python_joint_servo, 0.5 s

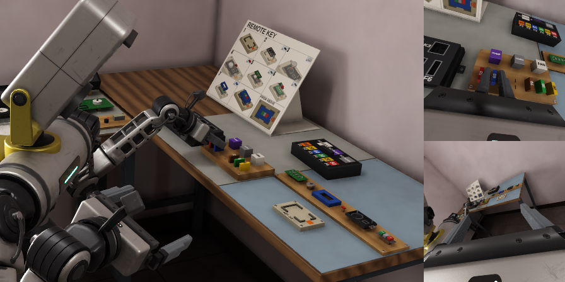R joints 26 48 36 121 -57 89 7, 327 -263 289, 38 91 -15, 83 -41 -37, 110. L joints -18 39 60 111 -140 72 5, 326 660 44, 66 49 -57, 60 -80 0, 18. Torso joints 220. Base. Camera 502 -1175 792, -10 92 -37, 99 13 7
right.servo_j([0.461, 0.836, 0.621, 2.119, -1.002, 1.552, 0.118])
right.gripper.move(0.110)
left.servo_j([-0.311, 0.678, 1.051, 1.931, -2.442, 1.254, 0.082])
left.gripper.move(0.018)
torso.move(0.220)
base.move(0.000, 0.000, 0.000)

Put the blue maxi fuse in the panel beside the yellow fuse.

left.servo_j([-0.307, 0.704, 1.063, 1.940, -2.432, 1.287, 0.096])
left.gripper.move(0.000)
